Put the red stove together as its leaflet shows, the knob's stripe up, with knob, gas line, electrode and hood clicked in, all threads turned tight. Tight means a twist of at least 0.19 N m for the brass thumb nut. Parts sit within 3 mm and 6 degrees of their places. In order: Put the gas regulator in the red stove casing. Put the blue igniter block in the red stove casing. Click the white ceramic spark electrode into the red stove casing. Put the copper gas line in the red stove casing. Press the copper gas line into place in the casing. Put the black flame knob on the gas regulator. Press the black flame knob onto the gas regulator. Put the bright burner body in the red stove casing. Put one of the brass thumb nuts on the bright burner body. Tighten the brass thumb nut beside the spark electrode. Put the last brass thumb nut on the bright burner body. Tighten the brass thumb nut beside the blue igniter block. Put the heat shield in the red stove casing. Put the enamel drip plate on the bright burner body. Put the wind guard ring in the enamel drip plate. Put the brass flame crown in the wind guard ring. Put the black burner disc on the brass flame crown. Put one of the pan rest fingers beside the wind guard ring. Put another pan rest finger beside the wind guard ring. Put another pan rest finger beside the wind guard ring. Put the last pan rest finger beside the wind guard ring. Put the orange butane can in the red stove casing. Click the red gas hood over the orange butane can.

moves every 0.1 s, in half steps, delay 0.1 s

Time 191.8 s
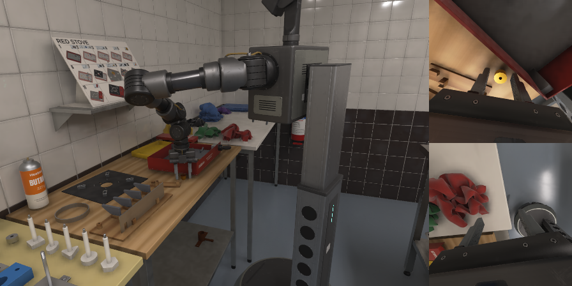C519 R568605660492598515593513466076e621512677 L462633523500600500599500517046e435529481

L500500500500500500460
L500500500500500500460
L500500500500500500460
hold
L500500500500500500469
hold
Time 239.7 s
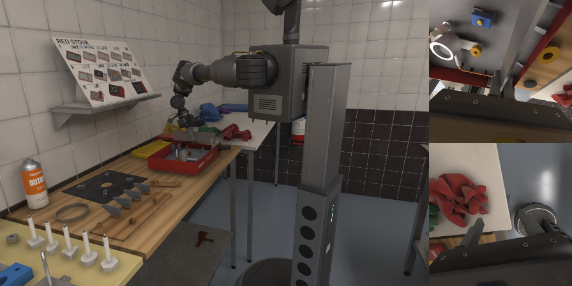C519 R568605660492598515593513466076e621512677 L470611600536592487534500594003e467523554

L496500501502500508500
L498504501
L498508501
L499510498
L500510500
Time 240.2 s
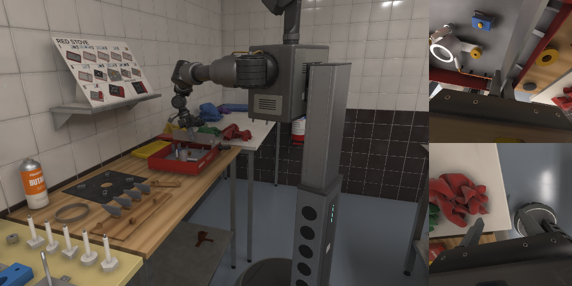C519 R568605660492598515593513466076e621512677 L469612600532594488534500594003e467523554

L502508499
L504504499
L505502496
L505500496
L507500496
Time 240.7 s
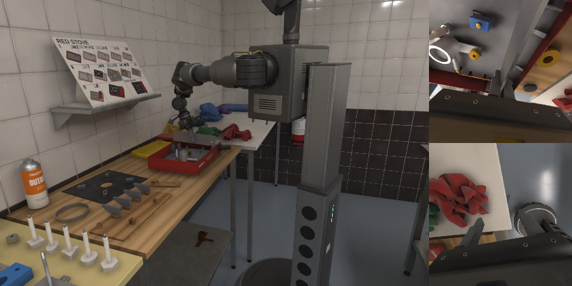C519 R568605660492598515593513466076e621512677 L470614600532594488534500594003e466524553

L507498496
L500500500
L500500500
L500498500500500500500
hold
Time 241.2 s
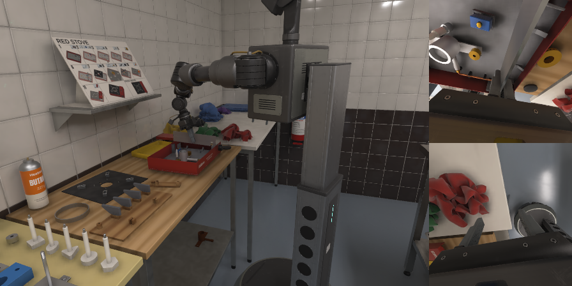C519 R568605660492598515593513466076e621512677 L470614600532594488534500594003e466524553

hold
hold
hold
L499502498499500498500
L499504498499500496500
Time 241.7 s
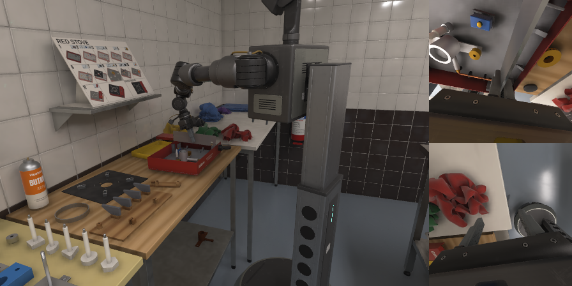C519 R568605660492598515593513466076e621512677 L470614600532594488534500594003e466524553

L499506496498500494500
L497506497498500492500
L498508494
L499508498
L500508500
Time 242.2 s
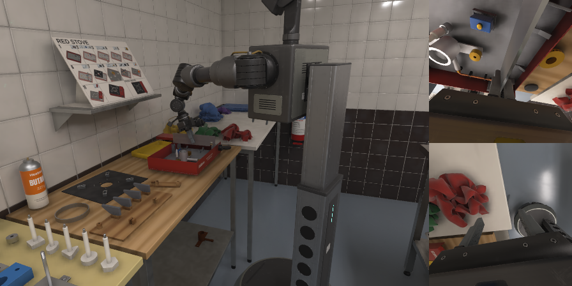C519 R568605660492598515593513466076e621512677 L469616599537592487534500594003e468526554

L500508500
L500508500
L499510498
L500500500
hold
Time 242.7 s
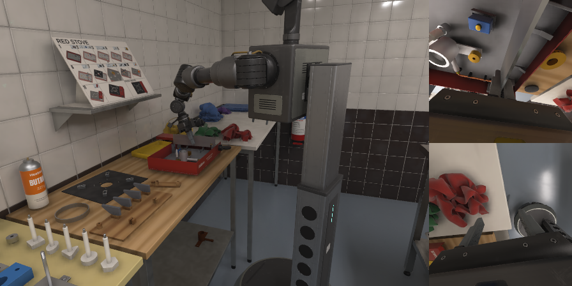C519 R568604660492598515593513466076e621512677 L469617599537592487533500594003e469527555

hold
L499500498
hold
hold
L500502500
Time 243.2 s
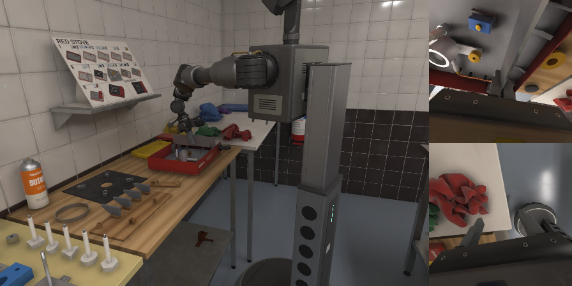C519 R568605660492598515593513466076e621512677 L469617599537592487533500594003e468527555

L500504500
L500504500
hold
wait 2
L501506502
hold
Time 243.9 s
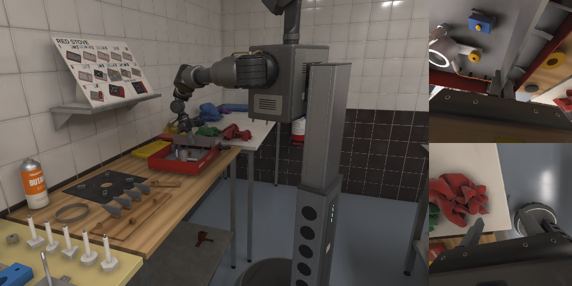C519 R568605660492598515593513466076e621512677 L469617599537592487533500594003e469527555

L501506504
L502506506
L502506508
L502506508
L505504505
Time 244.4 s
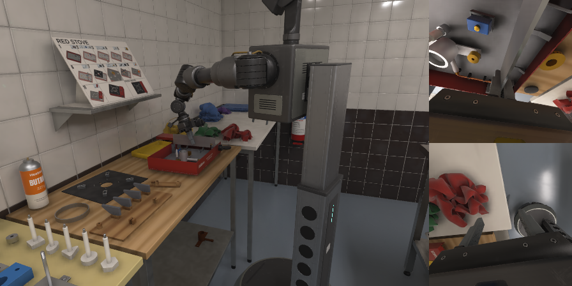C519 R568605660492598515593513466076e621512677 L469617600536592487534500594003e470528556

L504502505
hold
hold
hold
L503502503
L503504503
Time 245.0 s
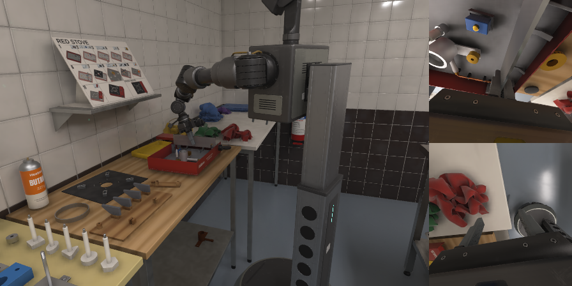C519 R568604660492598515593513466076e621512677 L470618600536592486534501594003e471528557

L503508503
L503512503
L503512503
L503512503
L503512503
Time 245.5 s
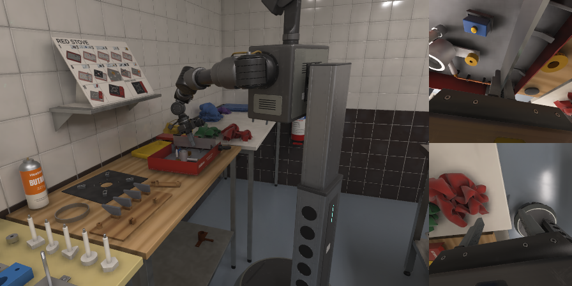C519 R568605660492598515593513466076e621512677 L470620600537592487534500594003e471530557

L503512503
L503512503
L503512503
L503512503
L503512503
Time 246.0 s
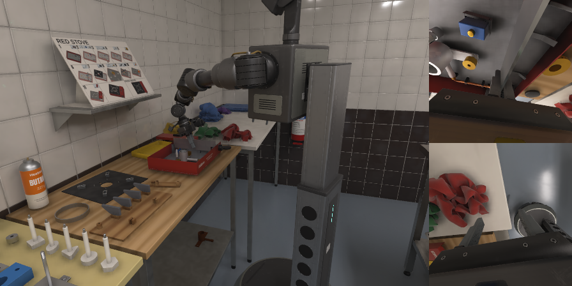C519 R568605660492598515593513466076e621512677 L470623600537592487534500594003e473532557

L503512503502498501500
L503512503
L503512503
L503512503
L503512503
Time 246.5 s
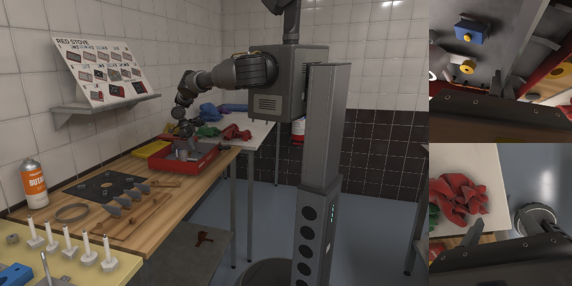C519 R568605660492598515593513466076e621512677 L470626600537592487534500594003e473534557

L503512503
L503512503
L503512503
L503508503
hold
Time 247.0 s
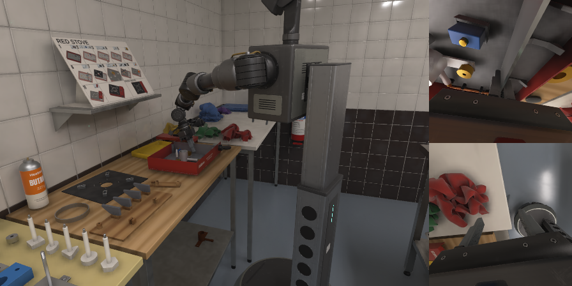C519 R568605660492598515593513466076e621512677 L470629600537592487534500594003e475536558

hold
L500498500500500500500
hold
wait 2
L500500500500500500510
hold
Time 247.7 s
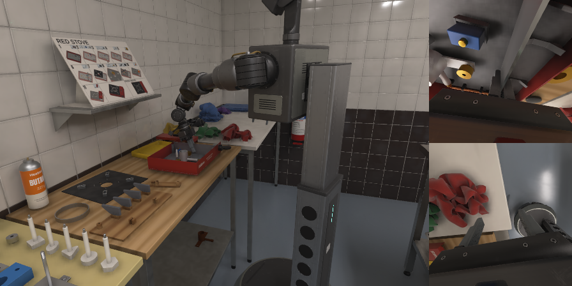C519 R568605660492598515593513466076e621512677 L470628600537592487534500594006e475536558

hold
hold
L498492501
L495470504502498501500
L488444503
L481418497502500501500
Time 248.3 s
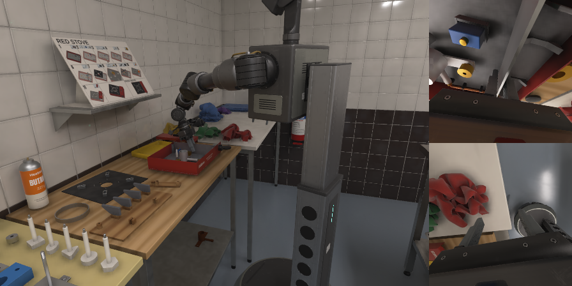C519 R568605660492598515593513466076e621512677 L469625600536592488533499594013e472532557

L470412481502504501500
L456418454508508506500
L445438426513512511500
L433450406520514513500
L426464394523518517500
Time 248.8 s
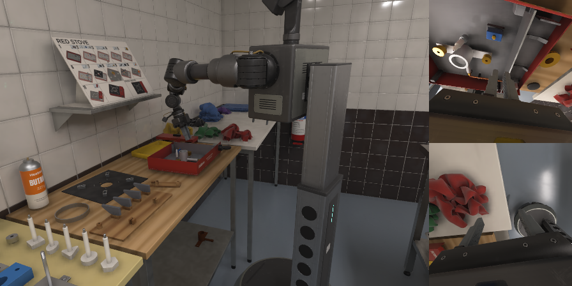C519 R568605660492599515593513466076e621512677 L459607591530595492539495592013e451516536

L424474388526522520500
L425484390529526523500e436468333
L421494391533530528500
L418508396536532534500
L409520400538536540500
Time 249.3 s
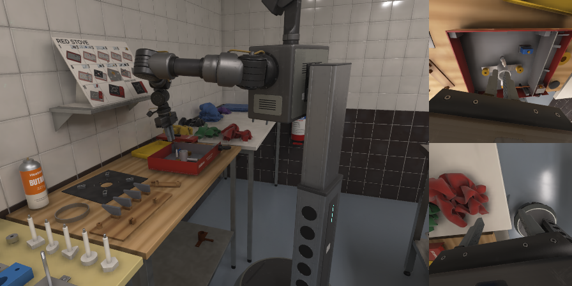C519 R568605660492599515593513466076e621512677 L440602564511599512560484579013e436511494

L406530407535536538500
L404538414529536538500
L403542418523532533500e514532376
Re498498501 L402544421518528528500e519530402
L399542420515524523500e518530422
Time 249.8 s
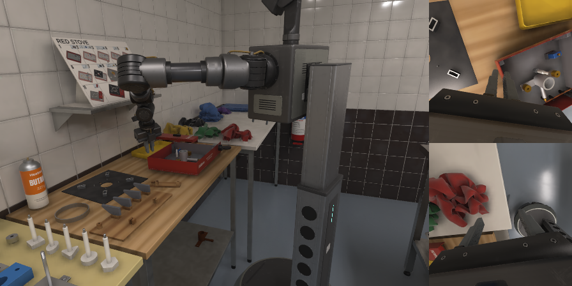C519 R568604660492598515593513466076e621512677 L417610542489592537584488553013e437518461

L399544418511522518500e514530446
L399542418508520514500
L405538424505516511500
L416538434503514510500
L427532443502512508500
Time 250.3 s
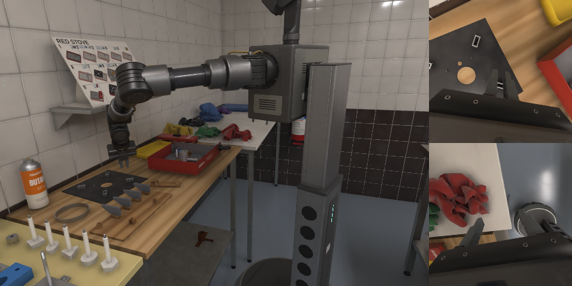C519 R568604660492598515593513466076e621512677 L393621523485587546593496538013e440525453

L437530453502510506500
L454530467501506504500
L470526479501504502500
L485516490
hold
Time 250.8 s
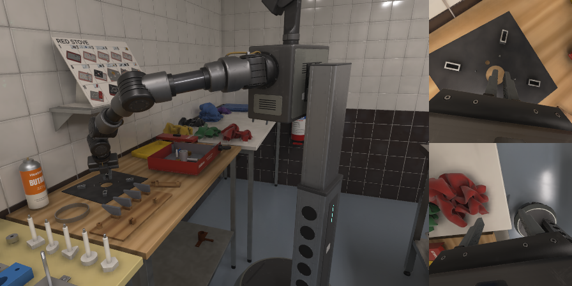C519 R568605660492598515593513466076e621512677 L380628514485586548595499531013e439531457

hold
hold
L500498500500500500540
L500500500500500500540
L500500500500500500540
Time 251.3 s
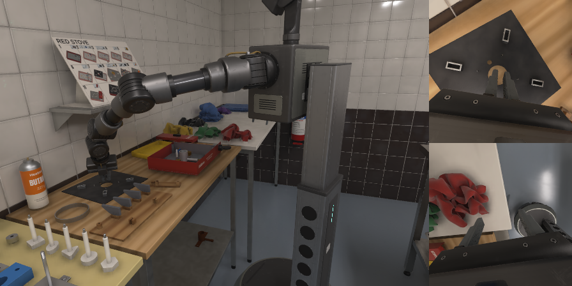C519 R568605660492598515593513466076e621512677 L380628513485586548595499531021e439531458

L500500500500500500540
L500498500500500500540
L500500500500500500540
L500500500500500500539
hold
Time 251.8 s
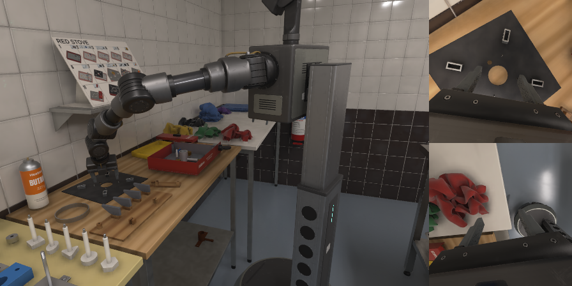C519 R568605660492598515593513466076e621512677 L380628514485586548595499531093e439531458

hold
hold
hold
L498508501498498501500
L497518503
L497522505
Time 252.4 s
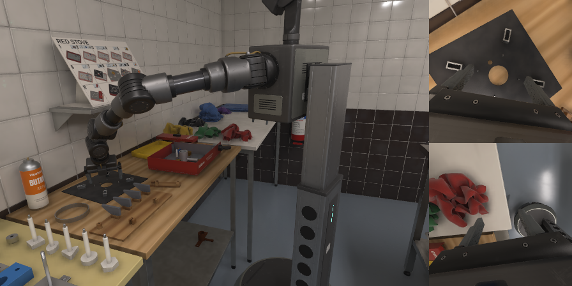C519 R568605660492598515593513466076e621512677 L380630514484587548595500532110e439532459

L497520505
L499512502
hold
hold
L500500500501500502460
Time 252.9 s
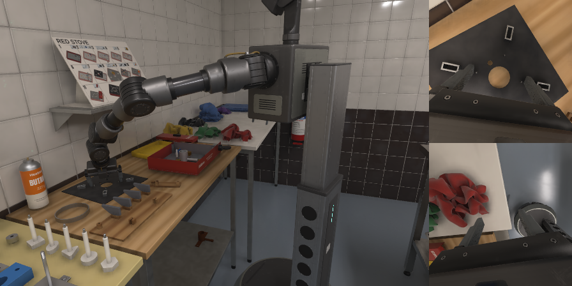C519 R568605660492598515593513466076e621512677 L379632514484587547595500532110e439534460

L500500500500500500460
L500500500500500500460
L500500500500500500490
L500498500500500500490
L504480501500500500490
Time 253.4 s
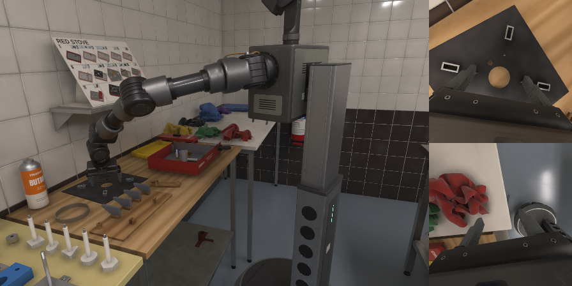C519 R568605660492598515593513466076e621512677 L379632514484587547595500532102e439534460

L509458504
L528434511
L555424520500498500500
L578420529e515440442
L593418537500498500500
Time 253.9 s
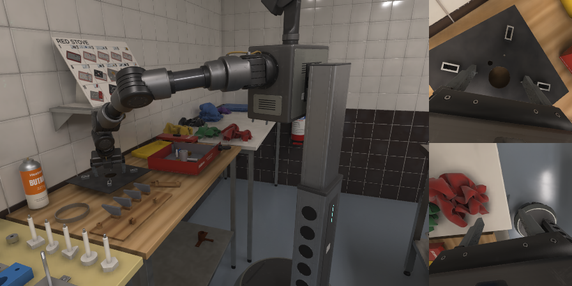C519 R568605660492598515593513466076e621512677 L388618518483587547594501533102e441523450

L601422543502498499500
L603424545502496499500
L606428548
L607430550500498500500
L608440556499496498500
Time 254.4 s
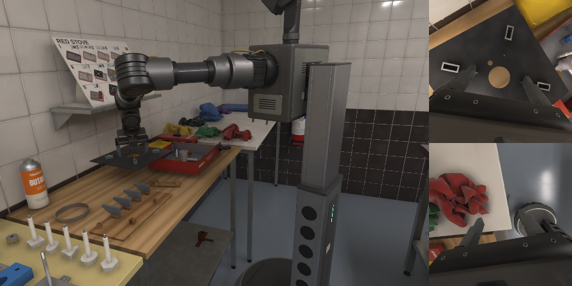C519 R568605660492598515593513466076e621512677 L413600528481586546593501536102e444515442

L608448562501496498500e487470535
L605470575501496498500
L596496586501496498500
L586524595499494498500
L577542599
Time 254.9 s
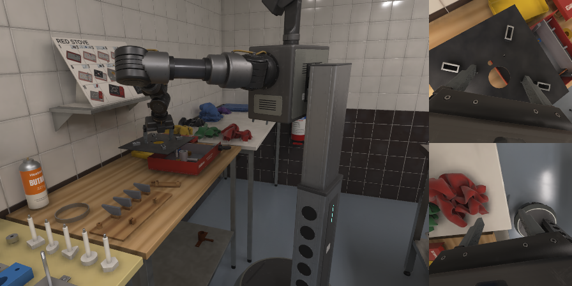C519 R568604660492598515593513466076e621512677 L437596547479586546591500541102e438511459

L571544595500498500500e476516641
L569538587e487514634
L564528574500498500500
L556524561
L543526544
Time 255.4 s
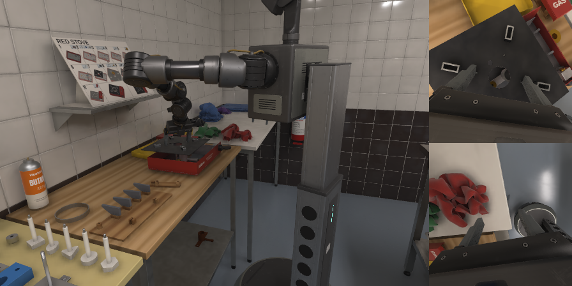C519 R568605660492598515593513466076e621512677 L453605567478587545590500543102e435515491

L529530530
L514524513
L505510505
L502500499
hold
